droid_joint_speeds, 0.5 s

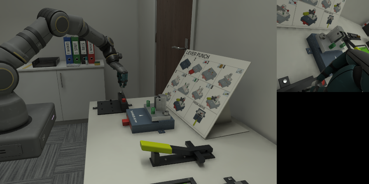R joints -37 46 15 70 134 -83 -58, 475 279 111, 0 0 -100, 49 -87 0, 4, tips 13 28 104, 13 51 105, 6 37 56. Torso joints 502. Base. Camera 365 -678 385, 18 93 -31, 98 -20 -1

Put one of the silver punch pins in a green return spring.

[0.33, -0.25, -0.15, 0.28, 0.07, 0.18, -0.15, 1.00, 0.000, 0.000, 0.000, 0.000, 0.000, 0.000, 0.000, 0.002, -0.006, -0.001, 0.000, 0.000, 0.000]
